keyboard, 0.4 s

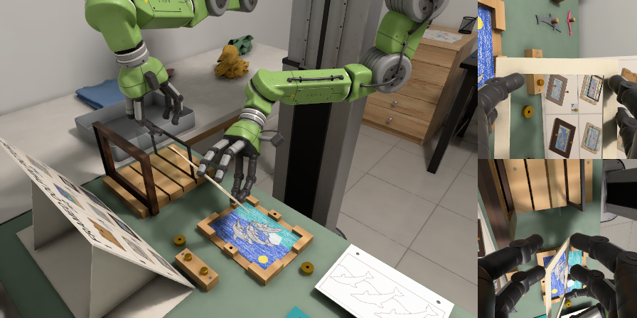R -167 364 654, 19 97 16, 72 -25 65, 25, tips 18 -21 147, 18 20 147, -18 21 147, -18 -21 146. L -25 457 545, -34 52 -78, -43 -83 -37, 84, tips 19 59 149, 18 -41 148, -18 -71 146, -18 70 147. Base. Camera 610, 0 58 82, 100 0 0

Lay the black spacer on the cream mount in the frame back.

R> a28 f18 w84 k5 q2 j6 L> d44 f42 s14 i16 q2 l16 x4 middle 0 1 0 ring 0 1 0
